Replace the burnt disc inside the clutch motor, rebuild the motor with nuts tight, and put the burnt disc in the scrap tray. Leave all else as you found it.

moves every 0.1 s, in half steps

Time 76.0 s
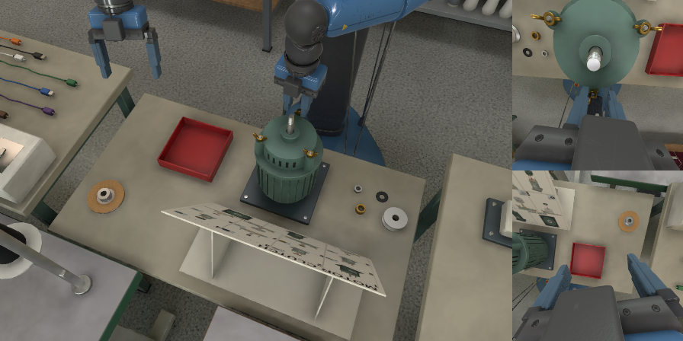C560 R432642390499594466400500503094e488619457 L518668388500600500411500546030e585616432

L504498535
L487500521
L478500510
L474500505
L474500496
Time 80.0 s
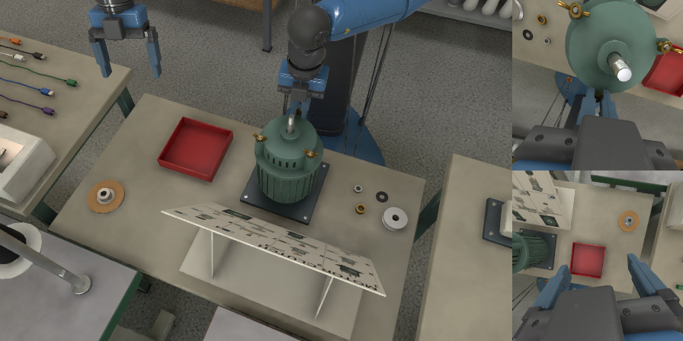C560 R432641390499594466400500503094e488619457 L519669386500600500401500515012e585616431

L500492500
hold
hold
hold
L499480502
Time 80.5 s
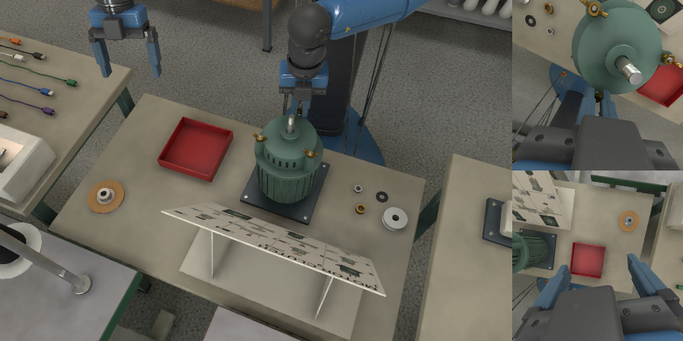C560 R432641390499594466400500504094e488619457 L519668386500600500400500506012e585616431

L504466501
L526476495500504500500
L553496491500510500500
L575504487500516500500
L592508483500520500500
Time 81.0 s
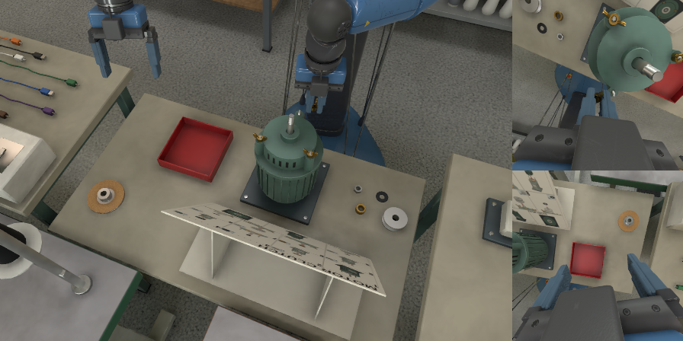C560 R431641390499594466400500503094e488619457 L527664385500600500401500511012e591618434

L601518484500522500500
L599530483501524498500
L590544485499524498500
L579558486498522499500
L566574488498514499500
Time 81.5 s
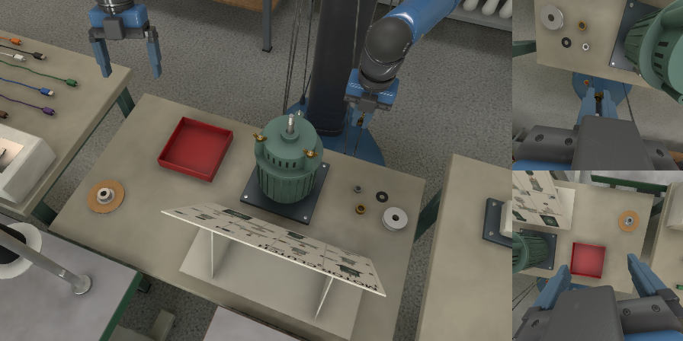C560 R432641390499594466400500503094e488619457 L555674381499600500406499535012e605620444

L553586491
L538594492
L524600495
L511602497
L502600499
